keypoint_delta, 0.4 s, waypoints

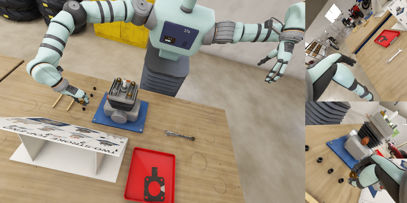R -227 593 382, 0 100 0, 99 0 -14, 15, tips 13 26 104, 20 55 105, 5 53 105. L 506 268 413, 0 100 0, 14 0 99, 81, tips 13 10 103, 18 -89 104, 3 -90 105. Base. Camera 665, 17 79 59, 98 -20 0

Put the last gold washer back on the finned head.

R506360500516501497487500501t501506498i499497499m500497499 L500500500
